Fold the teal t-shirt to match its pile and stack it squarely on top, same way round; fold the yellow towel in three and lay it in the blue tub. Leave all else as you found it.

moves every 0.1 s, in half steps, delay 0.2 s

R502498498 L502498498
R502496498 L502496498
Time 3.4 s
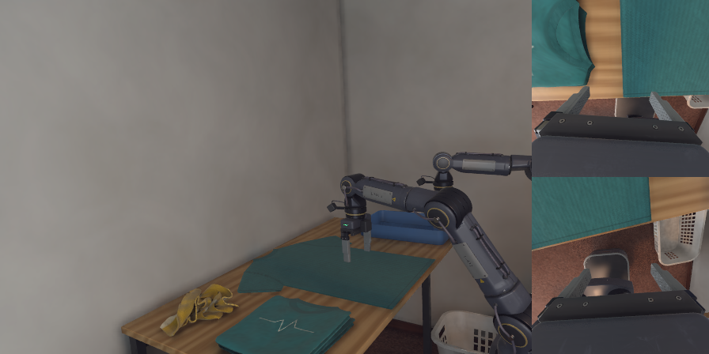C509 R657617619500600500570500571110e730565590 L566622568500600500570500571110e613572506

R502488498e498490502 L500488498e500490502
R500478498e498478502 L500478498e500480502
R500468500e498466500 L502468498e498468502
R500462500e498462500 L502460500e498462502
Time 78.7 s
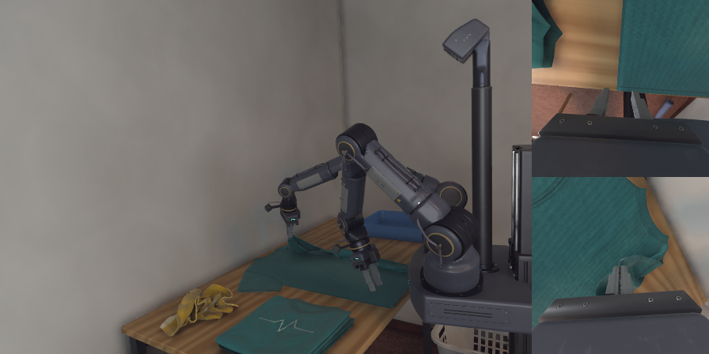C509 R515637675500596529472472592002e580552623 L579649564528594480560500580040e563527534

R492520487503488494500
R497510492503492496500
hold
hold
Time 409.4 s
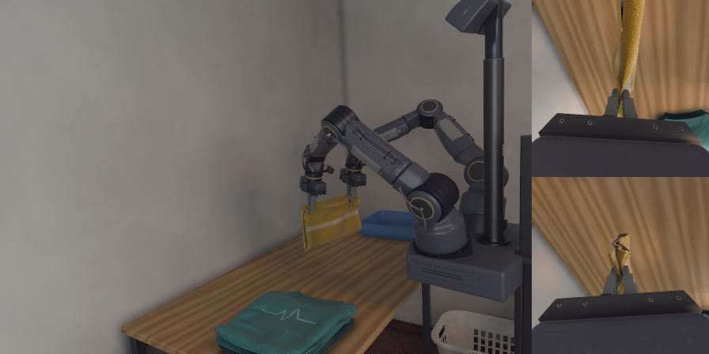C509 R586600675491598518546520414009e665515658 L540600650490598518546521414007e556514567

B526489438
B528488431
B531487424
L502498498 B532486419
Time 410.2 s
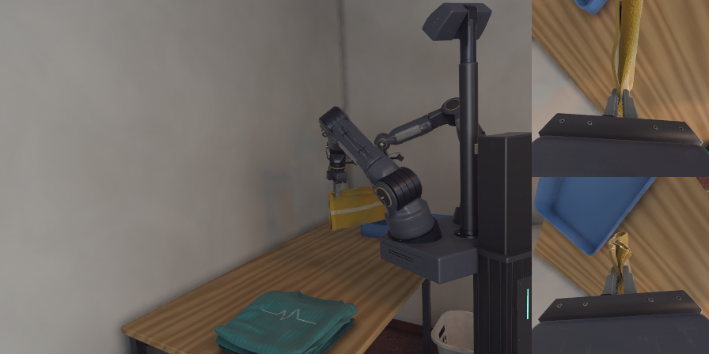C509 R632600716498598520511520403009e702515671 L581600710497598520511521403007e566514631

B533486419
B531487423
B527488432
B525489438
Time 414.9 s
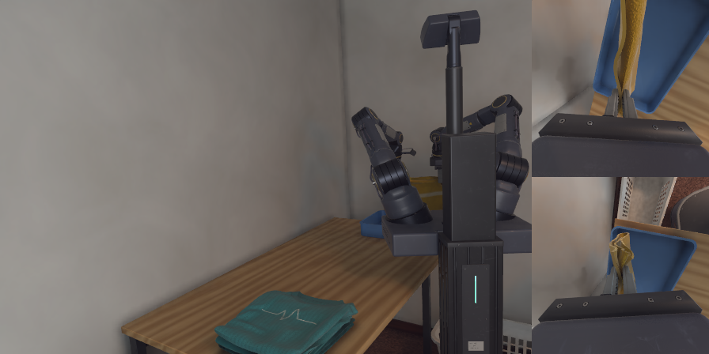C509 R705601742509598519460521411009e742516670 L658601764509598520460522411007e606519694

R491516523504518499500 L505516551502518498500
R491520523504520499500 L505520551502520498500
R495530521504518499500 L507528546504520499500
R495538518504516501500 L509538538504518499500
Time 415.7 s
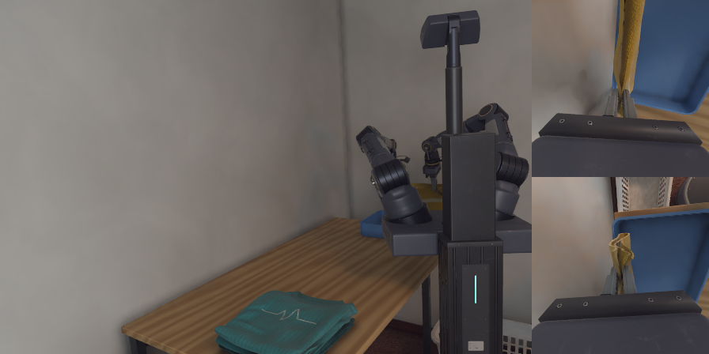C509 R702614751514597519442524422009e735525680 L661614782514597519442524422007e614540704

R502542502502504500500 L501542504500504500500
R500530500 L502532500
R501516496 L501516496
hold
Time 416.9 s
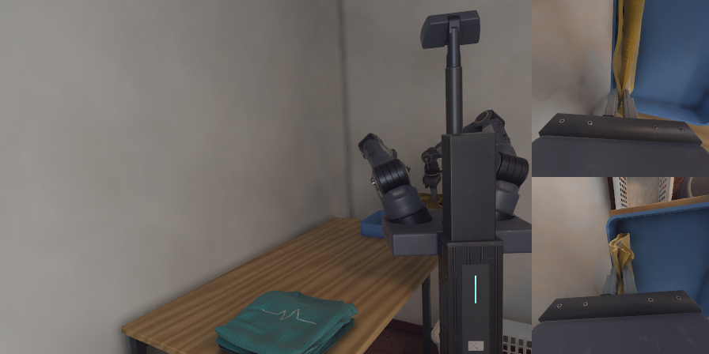C509 R703624752514597519441524423009e734530683 L662624784515597519441524423007e615546706

hold
hold
hold
hold
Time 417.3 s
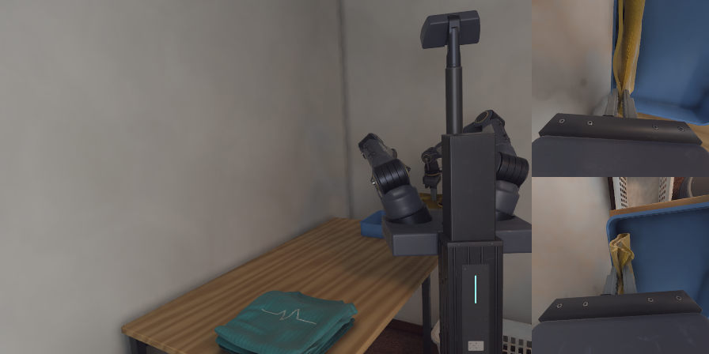C509 R703624752514597519441524423009e734530683 L662624784515597519441524423007e615546706

hold
R495502493500502498500 L495502493502502498500
R492506489503502496500 L490508486
R485512482505500497500 L483514479505500497500
R481514477505500497500 L479518475505500497500
R477518474505500497500 L476520472505500497500
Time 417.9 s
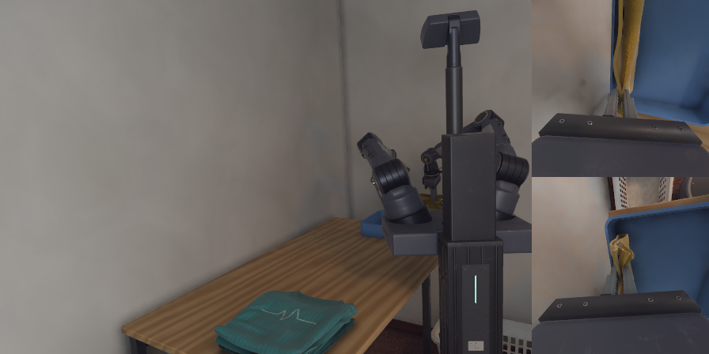C509 R701626750516597521441526424009e733530683 L660626782516597520441526424007e612544706

R479520475505502497500 L478522472505502497500
R479522475505500497500 L479522475505502497500
R479522475505500497500 L479522475505500497500
R479524475505500497500 L479522475505500497500
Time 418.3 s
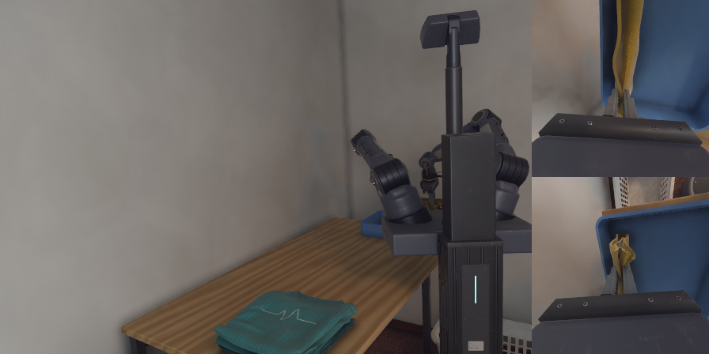C509 R697629746518596523441529425009e729529684 L656630777518596523441529425007e604540704

R480524473505502497500 L479522475
R480524473505500497500 L479524475502500498500
R481524475505500497500 L480524473505500497500
R481524475 L479524475
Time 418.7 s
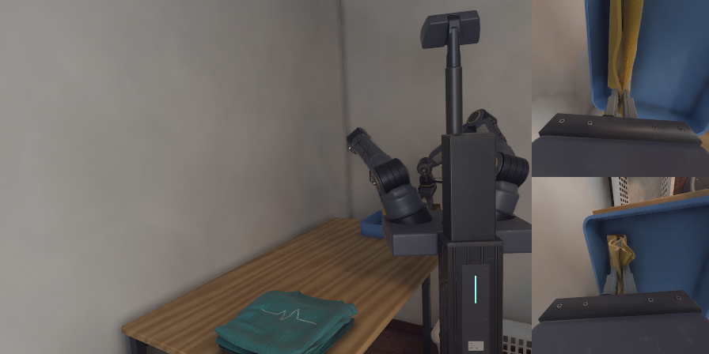C509 R693635741520595525442532425009e725529685 L652635773520595525442532425007e600538703

R481524475505500497500 L479524475505500497500
R481524477505500497500 L481526475
R481526477505500497500 L481526475505500497500
R481526477505500497500 L481524477
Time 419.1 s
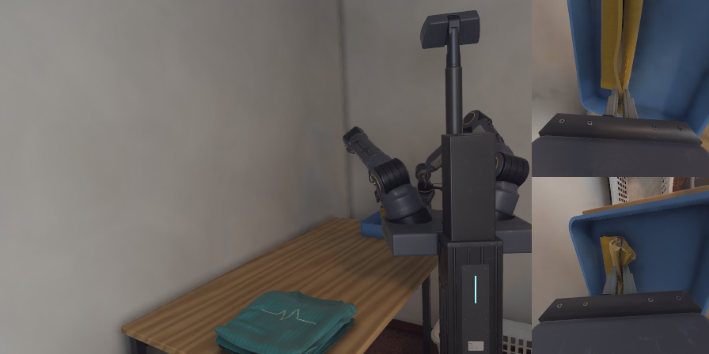C509 R689640736522594528443535426009e720530686 L648640768522593528443535426007e596537702

R481526477505500497500 L481526477505500497500
R483526477 L483526479
R485530478505500497500 L483530477504502499500
R487530480 L487528480
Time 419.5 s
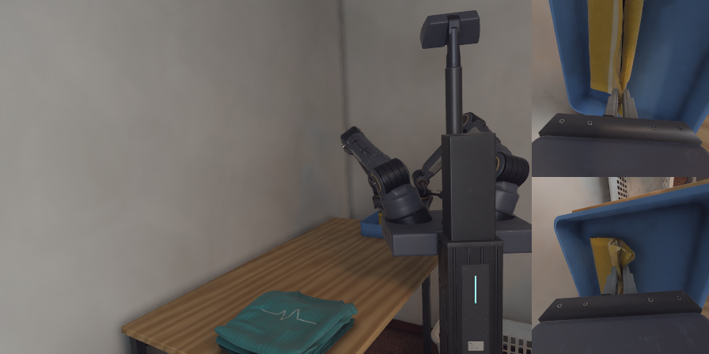C509 R685646732524592530443538427008e714532688 L644646763524592530443539427007e594537701

R485530480 L485530480502500498500
R490526484502502498500 L488526484
R494518489 L492520489502500498500
R499508494 L499508494
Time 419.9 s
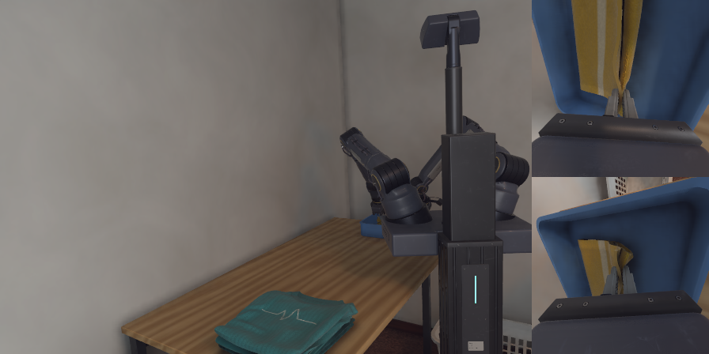C509 R682653728525592531444540428008e709536689 L640653759525592532444540428007e594539702

R501502496
hold
hold
hold
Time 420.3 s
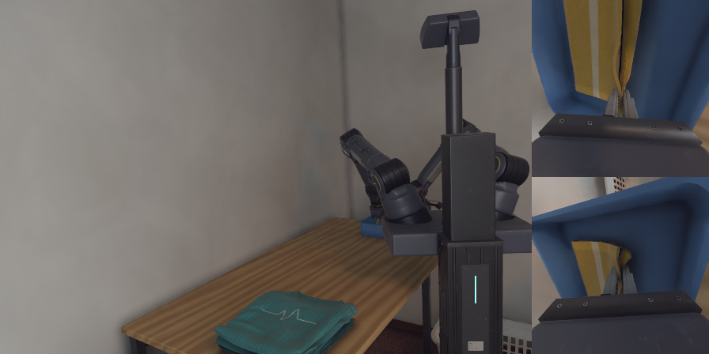C509 R681654727525591532444540428008e708537689 L640654759525591532444541428007e594539702

hold
hold
R502498498
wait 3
R500496498500498500516 L500496498500498500517
R501494496502498500526 L501494496500498500527
R499492494500500502500 L499492494
R495490491498500502537 L497490492498500502531
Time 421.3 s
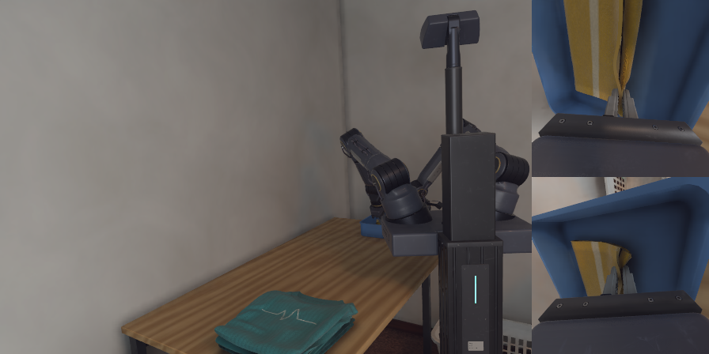C509 R681654727525592532444540427008e709536689 L640654759525591532444540428014e594538702

R493490491497500504500 L495490491495500503500
R494492489495500503529 L494492489495500505507
R494496489493500505500 L492494487493500507500
R492498489491500507506 L494496485491500507506
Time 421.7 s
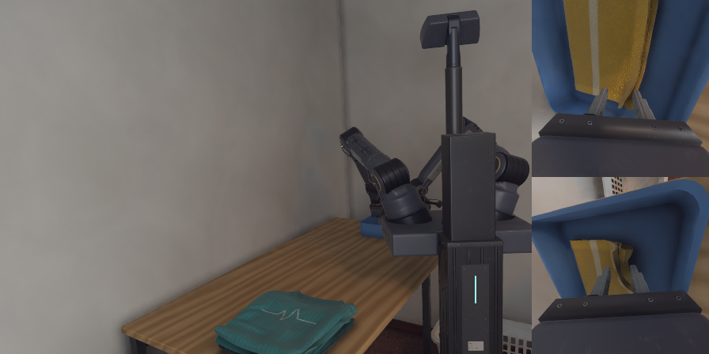C509 R680652725523593529443537426050e710535689 L639652757522593529443537426050e594537701

R492498487491500509500 L492498485489500506500
R492496485491500509500 L492498485489500508500
R494496487491500509500 L492496487491500509500
R492494489491500509500 L496494489491500509500
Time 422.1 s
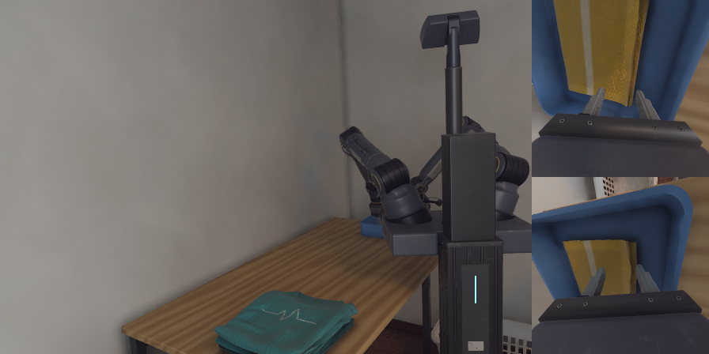C509 R678652723518596523442529424056e714535689 L637652754518596523442529424056e593537701

R496492489491500507500 L494492489491500507500
R494490489491500507500 L496490489491500507500
R495492491491500505500 L495490491493500507500
R497494493493500505500 L497492495495500505500
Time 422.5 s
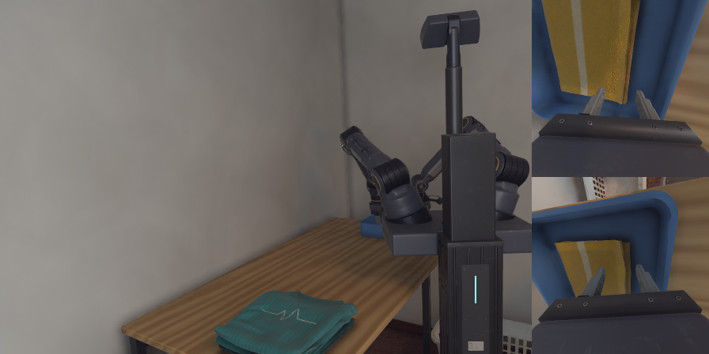C509 R677651721513598517440521423056e718535689 L635651752513598516440521422056e594536701

hold
hold
L501498496
hold
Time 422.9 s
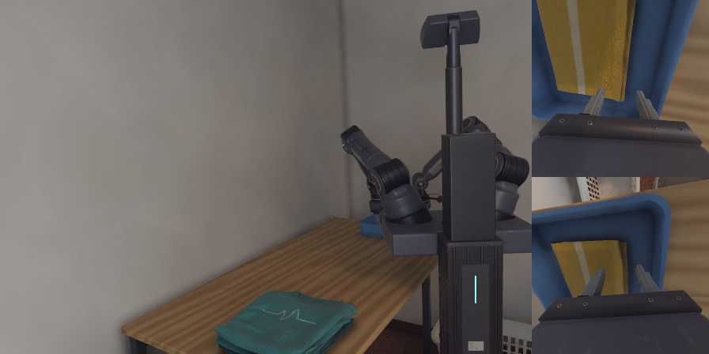C509 R676650720510599514440517422056e720536689 L635650752511598514440518422056e594536701

R500496498 L502496498
R500482498 L502482498498500500500
R500464498500500502500 L502464498498500502500
R500442498498500502500 L500440498497500504500
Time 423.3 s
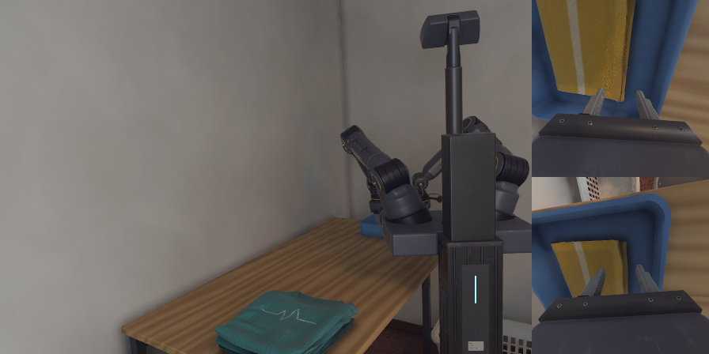C509 R676649720510599514440517422056e720535688 L635649752511598514440517422056e594535701

R502428498496502501500 L502426498495502503500e488468482
R500418498 L502416500e485466478
R500418498498500502500 L500418500498500502500e489464476
R502418498 L504418499e493464477
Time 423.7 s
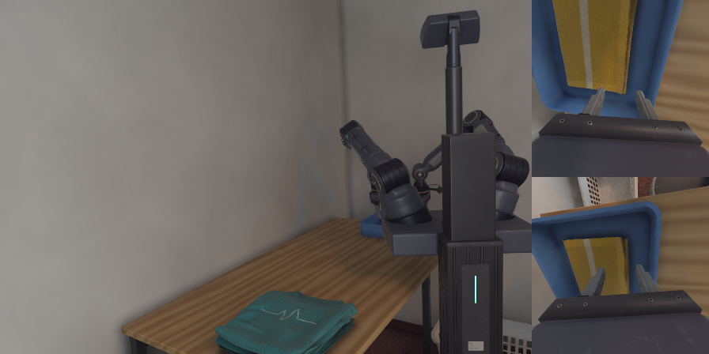C509 R676635720509599512439515422056e724527684 L635635752509599511439514422056e592528697

R504416499 L504416499
R504418499 L502418498
R502422498 L502422498
R502432498 L504432499
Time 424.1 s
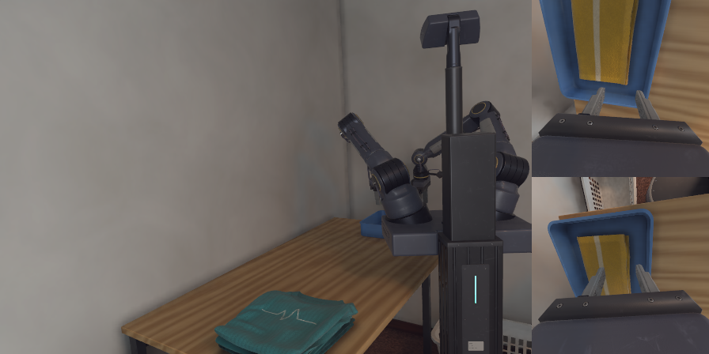C509 R677619720509599511439514422056e728519678 L636618752509599511439514422056e591520691

R502452498 L504452499
R502474500 L502474500
hold
hold
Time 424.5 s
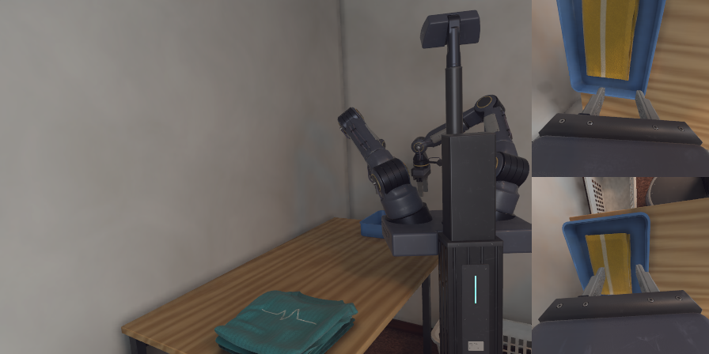C509 R677608720509599511439514422056e730515674 L636608752508599511439514422056e590516688

hold
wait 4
B496500500
B486500500
B471500500
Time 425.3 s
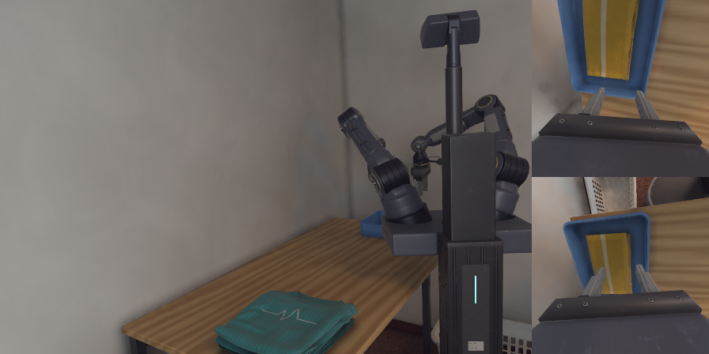C509 R677608720509599511439514422056e730515674 L636608752508599511439514422056e590516688

B457500500
B446500500
R501498496 L501498496 B440500501
B437500501
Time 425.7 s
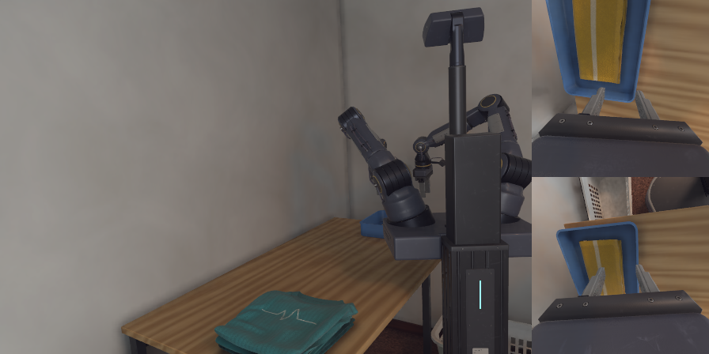C509 R675608704509599511439514422056e728514658 L634608736509599511439514422056e588515672

B441500500
B449500500
B461500500
B476500500
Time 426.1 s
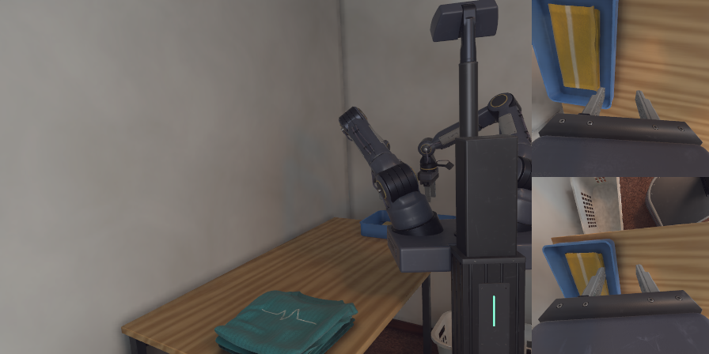C509 R671608680509599511439515422056e724515634 L631608712509599511439514422056e585516648

hold
hold
hold
hold
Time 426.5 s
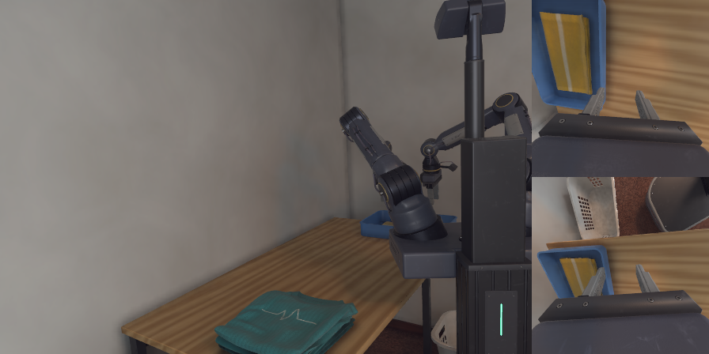C509 R671608675509599511439514422056e723515628 L630608707509599511439514422056e584516642

hold
R501498496 L501498496
hold
hold
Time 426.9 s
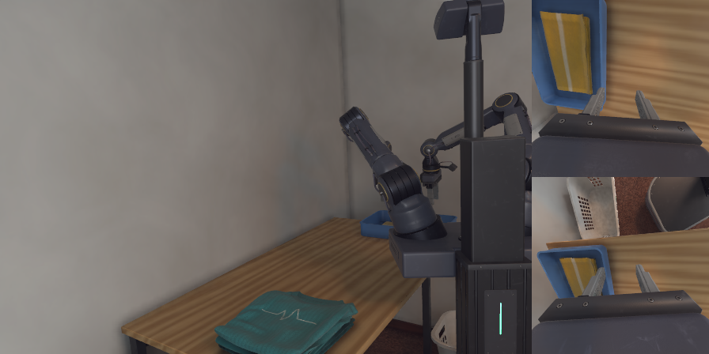C509 R671608675509599511440514422056e723515628 L630608707509599511439514422056e584516642

hold
hold
hold
hold
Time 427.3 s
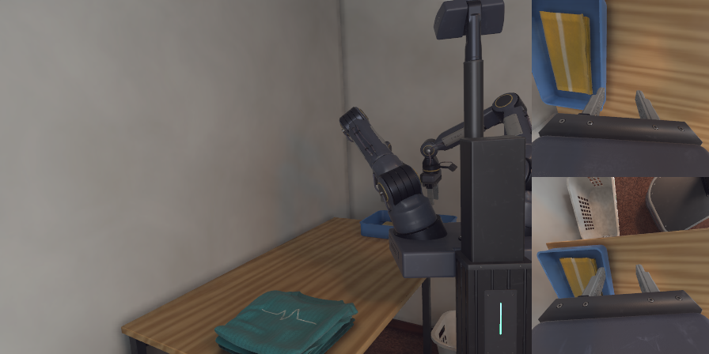C509 R671608675509599511439514422056e723515628 L630608707509599511439514422056e584516642

hold
hold
hold
hold
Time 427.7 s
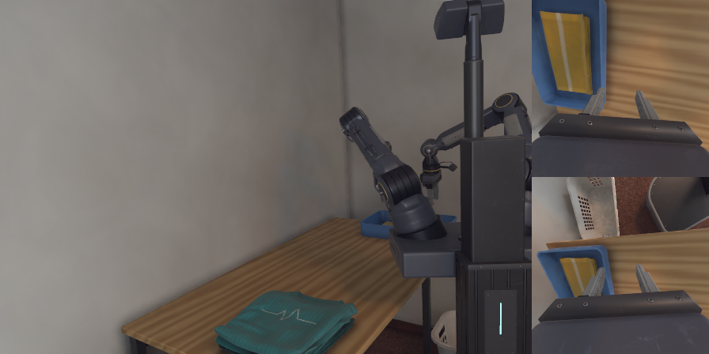C509 R671608675509599511439514422056e723515628 L630608707509599511439514422056e584516642

hold
hold
hold
hold
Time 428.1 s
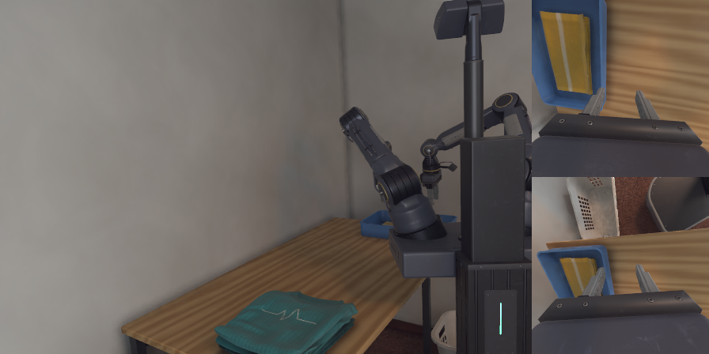C509 R671608675509599511439514422056e723515628 L630608707509599511439514422056e584516642

done
